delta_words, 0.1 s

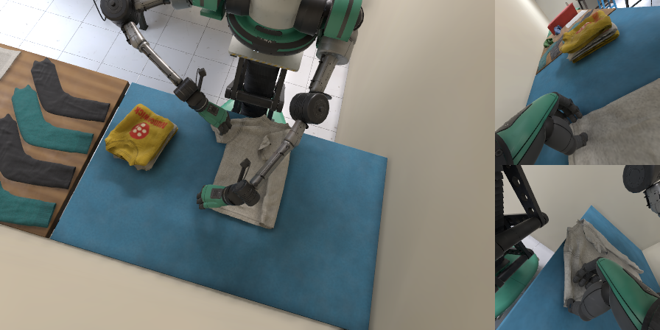R -22 1013 547, 0 100 0, 96 0 -29, 32, tips 15 23 124, 21 70 125, 4 70 125, -13 71 122, -28 72 109. L -29 1012 253, -1 100 0, 99 1 -16, 28, tips 15 -25 124, 21 -68 125, 4 -68 125, -13 -68 121, -28 -71 109. Base. Camera 1031, 8 93 35, 100 -9 0

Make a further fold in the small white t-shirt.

R down 5t500500500i500500500m500500500r500500500l500500500 L down 4 near 1 tipaway 0 close 1t500500500i500500500m500501500r500500500l500500500 B500500500
